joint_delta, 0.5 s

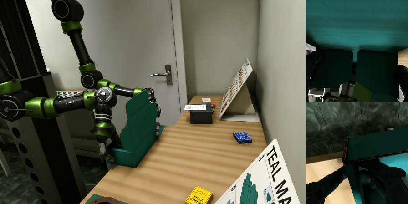R joints -28 1 91 -37 -104 -60, 458 -100 837, 16 4 -99, 7 100 5, 7, tips 0 -16 146, 12 7 147, -12 10 147. L joints 13 1 73 71 -60 152, 486 111 834, -8 -84 -54, 100 -10 0, 125, tips 0 71 147, 12 -64 150, -12 -76 146. Torso joints 717. Base. Camera 894 -593 1247, -41 86 -31, 91 39 -13

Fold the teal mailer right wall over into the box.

R502502490501508504493t500518492i500488494m500485494 L500501498499500501486t500487504i500500499m500524507 B500500500
